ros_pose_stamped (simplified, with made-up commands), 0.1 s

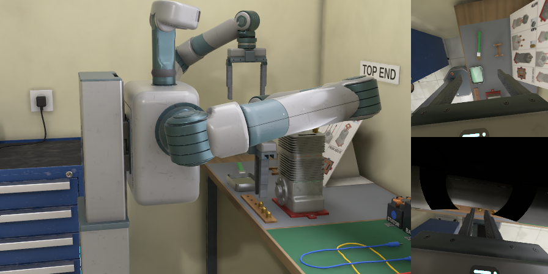R 360 89 917, 0 0 -100, -1 -100 0, 28. L 421 434 1164, 0 0 -100, 100 -2 0, 108. Base. Camera -190 -1444 1428, 23 95 -21, 97 -24 0
right_pose: {position: {x: 0.3602, y: 0.0894, z: 0.9174}, orientation: {x: 1.000, y: -0.007, z: -0.002, w: 0.000}}
right_gripper: {position: 0.0279}
left_pose: {position: {x: 0.4212, y: 0.4337, z: 1.1644}, orientation: {x: 0.715, y: 0.700, z: 0.002, w: 0.000}}
left_gripper: {position: 0.1075}
base: {forward: 0.0000, left: 0.0000, turn_left: 0.000}

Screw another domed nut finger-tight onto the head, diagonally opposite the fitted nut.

right_pose: {position: {x: 0.3600, y: 0.0889, z: 0.9135}, orientation: {x: 1.000, y: -0.009, z: -0.002, w: -0.001}}
left_pose: {position: {x: 0.4208, y: 0.4338, z: 1.1645}, orientation: {x: 0.715, y: 0.700, z: 0.002, w: 0.000}}
base: {forward: -0.0002, left: 0.0000, turn_left: 0.000}
